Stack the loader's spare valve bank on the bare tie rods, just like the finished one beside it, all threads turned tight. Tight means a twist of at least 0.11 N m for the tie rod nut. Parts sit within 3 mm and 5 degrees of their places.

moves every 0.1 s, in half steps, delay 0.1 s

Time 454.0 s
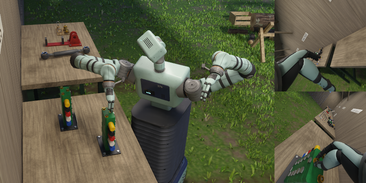C530 R477729595499600499508499400002t512528605i515548606m506538558e424697672 L588687567485594470543533584081t513511603i520412605m505410605e658686640

Rt502499500i499501500
Rt501496500i499504500
Rt501495500i499504500
Rt497497499i503503499
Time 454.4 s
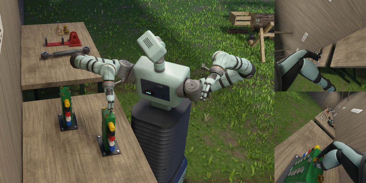C530 R477729595499600499508500400005t514527605i513551606m506538558e424697672 L588687567485594470543533584081t513511603i520412605m505410605e658686640

R499498502t492500500i507500500
Rt489503500i510497500
Rt491505500i509495500
Rt497507499i503493499
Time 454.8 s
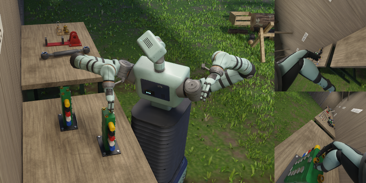C530 R477729595499600500508500400008t507525605i520552606m506538558e424697672 L588687567485594470543533584081t513511603i520412605m505410605e658686640

Rt504510499i497490498
Rt509512498i494488496
Rt510508499i495491497
Rt510507499
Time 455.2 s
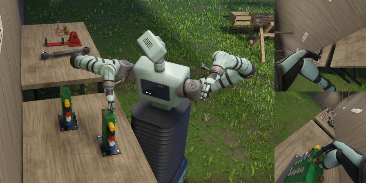C530 R477729595499600499508500400000t505532604i522545605m506538558e424697672 L588687567485594470543533584081t513511603i520412605m505410605e658686640

Rt510507498
Rt509508497i496491496
Rt509509497
Rt509510496i497490495
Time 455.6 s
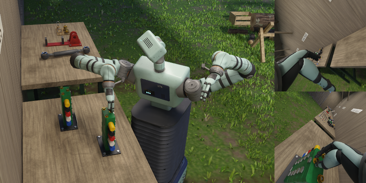C530 R477729595499600499508500400000t508530605i520547606m506538558e424697672 L588687567485594470543533584081t513511603i520412605m505410605e658686640

Rt508512496i498489496
hold
hold
Rt503500500i498500500
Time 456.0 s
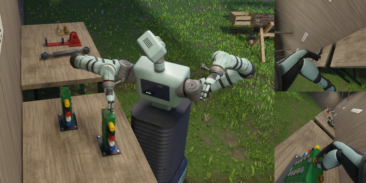C530 R477729595499600499508500400002t512528605i516548606m506538558e424697672 L588687567485594470543533584081t513511603i520412605m505410605e658686640

Rt502497499i497503499
Rt502495499i498504499
Rt499496499i500503499
Rt494498500i505501500
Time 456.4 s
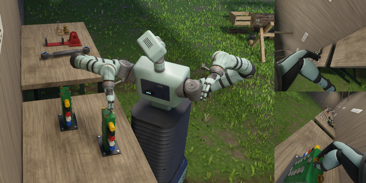C530 R477729595499600499508500400006t514526604i513551605m506538558e424697672 L588687567485594470543533584081t513511603i520412605m505410605e658686640

Rt490502500i509498500
Rt490505500i510496500
Rt495506500i506495500
Rt502509500i500492499
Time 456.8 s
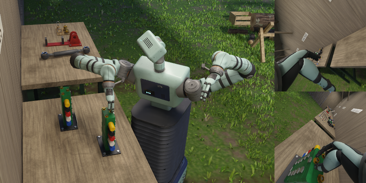C530 R477729595499600500508500400006t505525604i521551605m506538558e424697672 L588687567485594470543533584081t513511603i520412605m505410605e658686640

Rt507511499i495488497
Rt509512498i494487496
Rt510507499i495491497
Rt510507498
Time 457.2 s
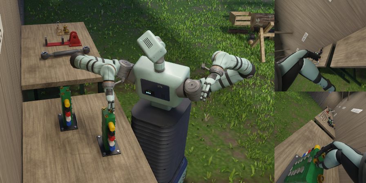C530 R477729595499600499508500400000t505532604i522545605m506538558e424697672 L588687567485594470543533584081t513511603i520412605m505410605e658686640

hold
Rt509510497i497491496
Rt509511496i497490495
Ri497489495
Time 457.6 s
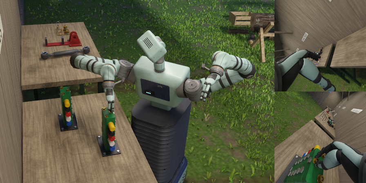C530 R477729595499600499508500400001t508529605i519547606m506538558e424697672 L588687567485594470543533584081t513511603i520412605m505410605e658686640

hold
Ri498488495
Rt506513495
Rt502498500i498502500
